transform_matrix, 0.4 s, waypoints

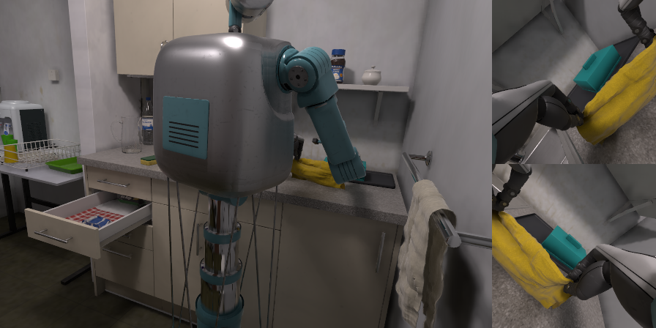R 554 -169 402, 25 0 -97, 96 11 25, 0, tips 14 34 125, 21 48 125, 3 48 126. L 554 35 403, 25 -1 -97, -96 10 -25, 0, tips 14 -41 125, 21 -46 124, 4 -49 126. Base. Camera -690 -610 706, 77 59 -25, 61 -79 5
right matrix: -0.106 0.963 0.249 0.554 0.994 0.108 0.004 -0.169 -0.023 0.248 -0.968 0.402; gripper: 0.000; thumb: 0.014 0.034 0.125; index: 0.021 0.048 0.125; middle: 0.003 0.048 0.126
left matrix: -0.098 -0.963 0.249 0.554 -0.995 0.099 -0.010 0.035 -0.015 -0.249 -0.968 0.403; gripper: 0.000; thumb: 0.014 -0.041 0.125; index: 0.021 -0.046 0.124; middle: 0.004 -0.049 0.126
base: 0.000 0.000 0.000

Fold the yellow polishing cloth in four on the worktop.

right matrix: -0.105 0.938 0.331 0.526 0.994 0.109 0.007 -0.169 -0.030 0.330 -0.944 0.384; thumb: 0.018 0.058 0.116; index: 0.019 0.035 0.119; middle: 0.005 0.039 0.122
left matrix: -0.097 -0.942 0.322 0.525 -0.995 0.100 -0.006 0.035 -0.027 -0.321 -0.947 0.385; thumb: 0.018 -0.064 0.115; index: 0.019 -0.033 0.119; middle: 0.005 -0.041 0.121
